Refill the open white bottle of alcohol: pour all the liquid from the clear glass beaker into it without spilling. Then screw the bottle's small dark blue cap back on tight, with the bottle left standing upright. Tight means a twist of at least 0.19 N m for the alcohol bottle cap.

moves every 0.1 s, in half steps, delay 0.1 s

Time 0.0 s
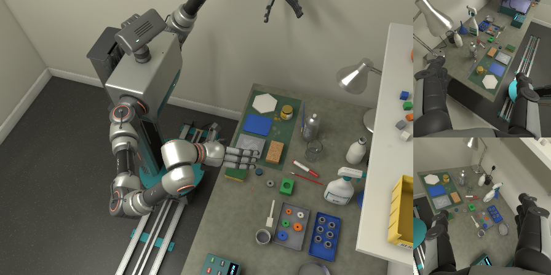C557 R499748401574557536562464430126t500425645i523574647m500574647r477574647e405779372 L558767580512559420401502487126t500576645i523426647m500426647r477426647e488709578

hold
B500501497
B500503489
B500506477
B500509465
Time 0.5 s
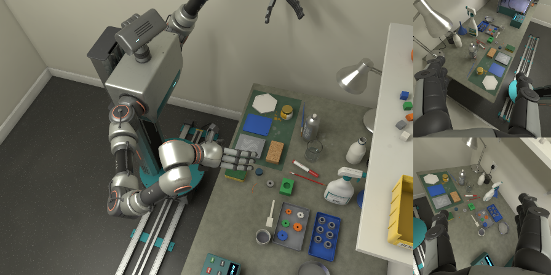C557 R497748399575557534560464429126t500425645i523574647m500574647r477574647e403779372 L559767577510559420401502489126t500576645i523426647m500426647r477426647e488709578

B500511455
B499513447
B498516439
B497518432
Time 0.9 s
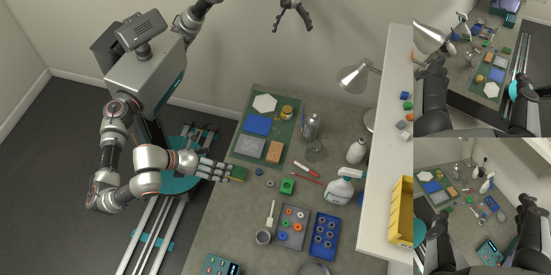C557 R478748391579557523549464421126t500425645i523574647m500574647r477574647e383779377 L566767558498559419400501504126t500576645i523426647m500426647r477426647e495709570

B496519428
B495520425
B494520423
B493519424
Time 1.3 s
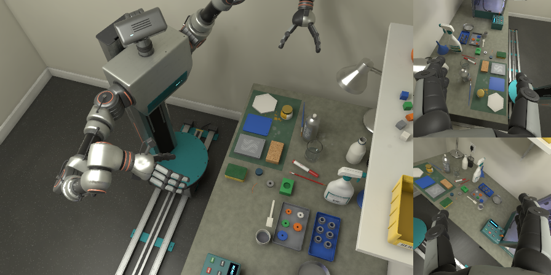C557 R446748385582557505530464412126t500425645i523574647m500574647r477574647e352779392 L569767528480559422403501526126t500576645i523426647m500426647r477426647e503709555

B492517426
B491516430
B491515436
B492513443
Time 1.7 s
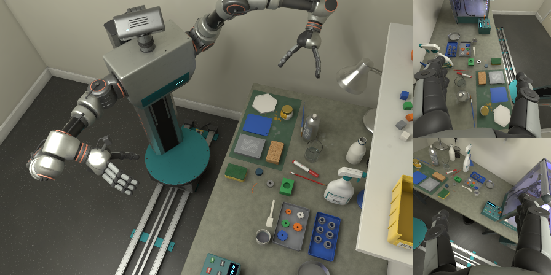C557 R412748387581557486509464407126t500425645i523574647m500574647r477574647e321779415 L564767499463559428412501547126t500576645i523426647m500426647r477426647e506709540

B493510452
B494507461
B495505472
B497503483
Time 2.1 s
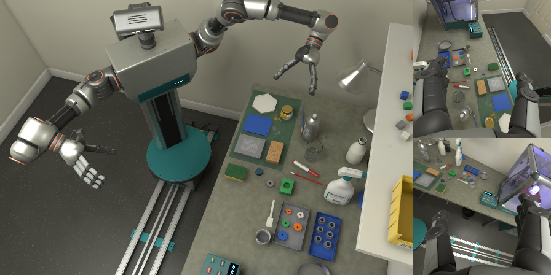C557 R391748392578557475496464407126t500425645i523574647m500574647r477574647e303779435 L557767482453559434419501559126t500576645i523426647m500426647r477426647e505709530

hold
hold
hold
hold
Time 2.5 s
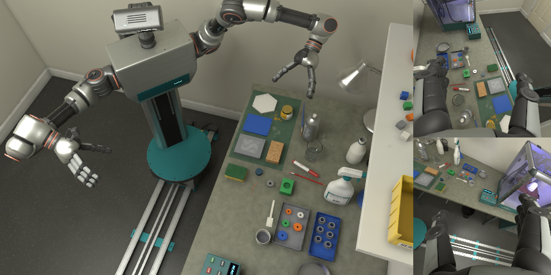C557 R388748393578557474495464407126t500425645i523574647m500574647r477574647e300779439 L556767480452559435420502560126t500576645i523426647m500426647r477426647e505709528

hold
hold
hold
L502502500t500499500i500501500m500501500r500501500
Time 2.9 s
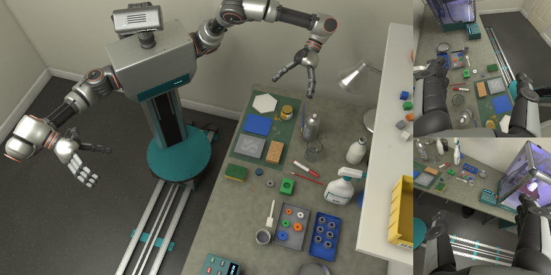C557 R388748393578557474495464407126t500425645i523574647m500574647r477574647e300779439 L556767480452559435420502560126t500576645i523426647m500426647r477426647e505709528

L505510505500498500500t500494500i500506500m500506500r500506500
L508522513498494500500t500488500i500512500m500512500r500512500
L516540524498488500500t500488500i500512500m500512500r500512500
L527560532498484500500t500496501i500500501m500500501r500500501
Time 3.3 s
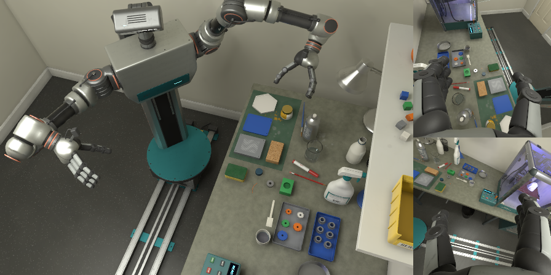C557 R388748393578557474495464407126t500425645i523574647m500574647r477574647e300779439 L557770482454558433418502557115t500568645i523435647m500435647r477435647e505709528

L534576539496480501500t500492502i500503501m500503501r500503501e536512511
L539584544494476501500t500501499i500503499m500503499r500503499
L542586548496476501500t500499499i500502499m500502499r500502499
L542588548496478501500t500499498i500501499m500501499r500501499
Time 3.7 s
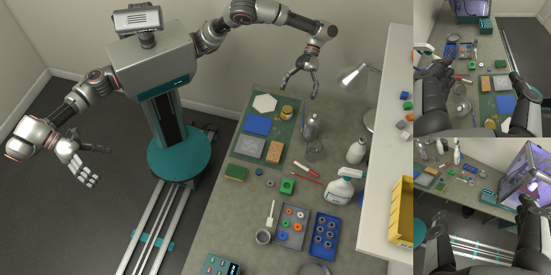C557 R388748393578557474495464407126t500425645i523574647m500574647r477574647e300779439 L565787490465555424410503543105t500563646i523440647m500440647r477440647e513712530

L544586546496478501500t500493501i500502501m500502501r500502501e562530519
L546586545496476501500t500500499i500501500m500501500r500501500e563534525
L548586545496478501500t500498500i500502500m500502500r500502500e565540524
L549584543498478500500t500492501i500505500m500505500r500505500e565546526
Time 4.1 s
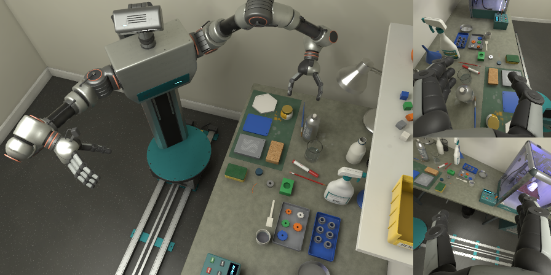C557 R388748393578557474495464407126t500425645i523574647m500574647r477574647e300779439 L575806500478552417404503527102t500560646i523440647m500440647r477440647e527719534

L553582542498478500500t500499500i500500499m500500499r500500499
L555580540496478501500t500502500
L558578537496478501500t500505499i500497500m500497500r500497500
L564578534496480501500i500498500m500498500r500498500
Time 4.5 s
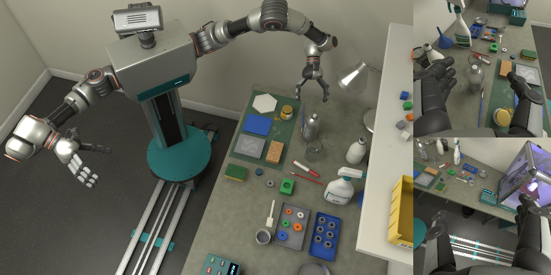C557 R388748393578557474495464407126t500425645i523574647m500574647r477574647e300779439 L588824509492549413401503511100t500559646i523441646m500441646r477441646e541730540

L569576530496480501500e554566536
L572572523498478500500e548566535
L577570512498478500500e541570528
L579568498496480501500e536574521
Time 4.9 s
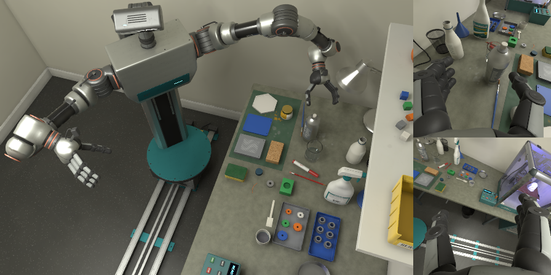C557 R388748393578557474495464407126t500425645i523574647m500574647r477574647e300779439 L604841515504547412400502496104t500562645i523440647m500440647r477440647e554745547

L577562478496480501500e526576496
L572558458498480498500e514580459
L560552434498480498500e499578427
L548544416498482500500e487572415
